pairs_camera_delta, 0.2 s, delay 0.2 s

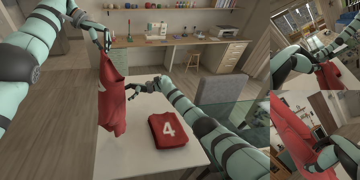R -46 28 589, -65 62 -43, -74 -43 51, 44, tips 12 11 104, 18 67 105, 3 68 105. L -109 -141 442, 22 92 32, -96 26 -7, 0, tips 13 -35 105, 18 -42 105, 4 -39 105. Base. Head -8 38. Camera 737, 0 -77 -64

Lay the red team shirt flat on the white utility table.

R: position x=-4 y=+3 z=-2 grip=+1 thumb thumb_x=+0 thumb_y=+0 thumb_z=+0 index index_x=+0 index_y=+0 index_z=+0 | L: position x=+0 y=+0 z=+0 rotation rx=+0.0 ry=+0.0 rz=+0.1 thumb thumb_x=+7 thumb_y=-41 thumb_z=-29 index index_x=-5 index_y=+29 index_z=-19 middle middle_x=+1 middle_y=+14 middle_z=-9 | base forward=+0 left=+0 turn_left=+0.0
